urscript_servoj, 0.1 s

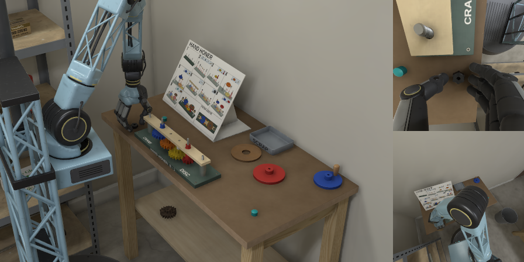R joints -8 29 35 133 -34 28 -112, 410 286 30, -3 -1 -100, -100 -6 3, 44, tips 0 -35 176, 30 32 178, 0 33 178, -30 32 178. Torso joints 494. Base. Camera -333 -1745 1321, 39 76 -53, 89 -46 0
servoj([-0.1402, 0.5131, 0.6098, 2.3285, -0.6004, 0.4859, -1.9573])
rq_move(181)
set_thumb([0.000, -0.035, 0.176])
set_index([0.030, 0.032, 0.178])
set_middle([0.000, 0.033, 0.178])
set_ring([-0.030, 0.032, 0.178])
set_torso([0.494])
set_base([0.000, 0.000, 0.0000])

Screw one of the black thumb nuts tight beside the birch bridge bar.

servoj([-0.1497, 0.5181, 0.5995, 2.3308, -0.6101, 0.4763, -1.9469])
set_index([0.030, 0.033, 0.178])
